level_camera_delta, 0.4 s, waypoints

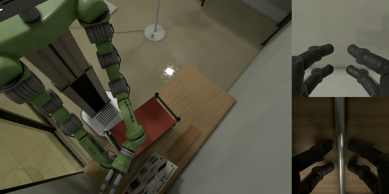R -194 1289 -35, 1 100 0, -68 0 -74, 21, tips 18 -19 146, 18 18 146, -18 19 146, -18 -18 146. L -130 741 -132, -43 0 -90, 1 100 0, 20, tips 19 18 146, 18 -18 147, -18 -18 147, -18 18 147. Base. Camera 1303, 3 94 35, 100 -3 0

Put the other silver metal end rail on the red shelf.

R499506501500500500489t500506501i500494501m500495501r500506501 L501501498500500500501t500500500i500499499m500500499r500500500 B500500500
